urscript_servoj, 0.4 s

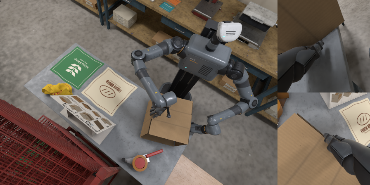R joints 77 58 -63 94 -89 98 -51, 517 -75 249, -14 56 -82, 18 -80 -58, 28, tips 58 103 74, 33 143 96, 6 152 102, -22 144 97. L joints 6 54 -28 119 71 -65 -40, 441 184 -5, -1 4 -100, -23 97 5, 27, tips 58 -104 74, 33 -140 100, 6 -153 101, -22 -145 97. Torso joints 660. Base. Camera 921 -151 1299, -40 -13 -91, -45 89 7
servoj([1.3507, 1.0096, -1.0934, 1.6357, -1.5461, 1.7033, -0.8955]) # right
rq_move(180) # right
set_thumb([0.058, 0.103, 0.074]) # right
set_index([0.033, 0.143, 0.096]) # right
set_middle([0.006, 0.152, 0.102]) # right
set_ring([-0.022, 0.144, 0.097]) # right
servoj([0.1134, 0.9354, -0.4931, 2.0704, 1.2334, -1.1259, -0.7022]) # left
rq_move(184) # left
set_thumb([0.058, -0.104, 0.074]) # left
set_index([0.033, -0.140, 0.100]) # left
set_middle([0.006, -0.153, 0.101]) # left
set_ring([-0.022, -0.145, 0.097]) # left
set_torso([0.660])
set_base([0.000, 0.000, 0.0000])

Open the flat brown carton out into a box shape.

servoj([1.3615, 0.9782, -1.1046, 1.6341, -1.5591, 1.7065, -0.8669]) # right
rq_move(182) # right
set_index([0.033, 0.142, 0.097]) # right
servoj([0.1136, 0.9319, -0.4927, 2.0634, 1.2425, -1.1242, -0.7089]) # left
rq_move(190) # left
set_index([0.033, -0.139, 0.100]) # left
set_middle([0.006, -0.152, 0.102]) # left
set_base([0.000, 0.000, 0.0002])
